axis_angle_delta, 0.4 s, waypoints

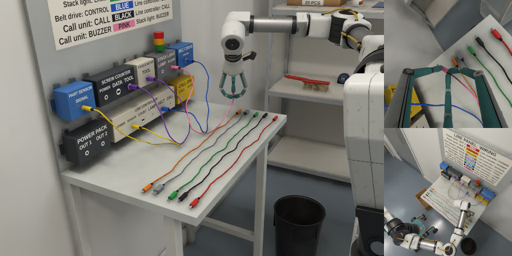R 645 -470 86, 24 -43 -87, -42 76 -49, 14, tips 0 -25 200, 8 3 198, -6 4 198. Base. Camera -56 759 584, 54 -73 -41, -81 -58 -4

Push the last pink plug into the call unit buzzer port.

position: -0.2 -1.7 0.6; rotation: -0.05 -0.04 1.00 20.9; gripper: 0.0; index: -1.0 -0.1 -0.3; middle: 1.0 0.0 -0.3
base: 0.0 0.0 0.0
